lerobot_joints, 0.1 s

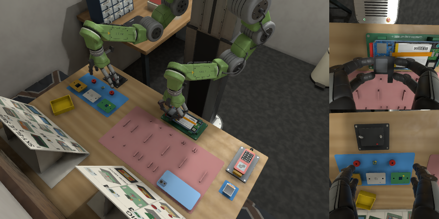R joints 14 -30 76 68 115 154 11, 425 -285 106, 0 0 -100, 0 100 0, 126, tips 18 -74 147, 18 74 147, -18 74 147, -18 -74 147. L joints -22 -38 59 89 55 -142 -13, 353 87 42, 1 0 -100, 0 100 0, 39, tips 18 27 131, 18 -27 130, -18 -27 130, -18 27 130. Torso joints 693. Base. Camera 894 444 889, -50 -37 -79, -61 79 1
{"right_j1.pos": 14.2, "right_j2.pos": -29.8, "right_j3.pos": 76.4, "right_j4.pos": 68.4, "right_j5.pos": 114.7, "right_j6.pos": 154.1, "right_j7.pos": 10.6, "right_grip.pos": 100, "right_thumb_x.pos": 18.4, "right_thumb_y.pos": -73.8, "right_thumb_z.pos": 146.7, "right_index_x.pos": 18.4, "right_index_y.pos": 73.7, "right_index_z.pos": 146.7, "right_middle_x.pos": -18.4, "right_middle_y.pos": 73.7, "right_middle_z.pos": 146.7, "right_ring_x.pos": -18.4, "right_ring_y.pos": -73.7, "right_ring_z.pos": 146.7, "left_j1.pos": -22.2, "left_j2.pos": -37.8, "left_j3.pos": 59.3, "left_j4.pos": 88.9, "left_j5.pos": 55.0, "left_j6.pos": -141.7, "left_j7.pos": -12.9, "left_grip.pos": 31, "left_thumb_x.pos": 18.2, "left_thumb_y.pos": 27.2, "left_thumb_z.pos": 130.8, "left_index_x.pos": 18.4, "left_index_y.pos": -27.4, "left_index_z.pos": 130.1, "left_middle_x.pos": -18.4, "left_middle_y.pos": -27.1, "left_middle_z.pos": 130.0, "left_ring_x.pos": -18.4, "left_ring_y.pos": 26.9, "left_ring_z.pos": 130.0, "t1.pos": 692.8, "forward.pos": 0.0, "left.pos": 0.0, "turn_left.pos": 0.0}

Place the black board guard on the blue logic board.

{"right_j1.pos": 14.1, "right_j2.pos": -29.6, "right_j3.pos": 76.3, "right_j4.pos": 68.4, "right_j5.pos": 114.8, "right_j6.pos": 154.0, "right_j7.pos": 10.6, "right_grip.pos": 100, "right_thumb_x.pos": 18.4, "right_thumb_y.pos": -73.8, "right_thumb_z.pos": 146.7, "right_index_x.pos": 18.4, "right_index_y.pos": 73.6, "right_index_z.pos": 146.7, "right_middle_x.pos": -18.4, "right_middle_y.pos": 73.6, "right_middle_z.pos": 146.7, "right_ring_x.pos": -18.4, "right_ring_y.pos": -73.6, "right_ring_z.pos": 146.7, "left_j1.pos": -23.9, "left_j2.pos": -41.9, "left_j3.pos": 58.5, "left_j4.pos": 92.2, "left_j5.pos": 54.0, "left_j6.pos": -140.0, "left_j7.pos": -12.4, "left_grip.pos": 29, "left_thumb_x.pos": 18.2, "left_thumb_y.pos": 26.3, "left_thumb_z.pos": 129.6, "left_index_x.pos": 18.4, "left_index_y.pos": -26.0, "left_index_z.pos": 129.6, "left_middle_x.pos": -18.4, "left_middle_y.pos": -26.0, "left_middle_z.pos": 129.6, "left_ring_x.pos": -18.4, "left_ring_y.pos": 25.9, "left_ring_z.pos": 129.3, "t1.pos": 692.8, "forward.pos": -0.1, "left.pos": 0.0, "turn_left.pos": 0.0}
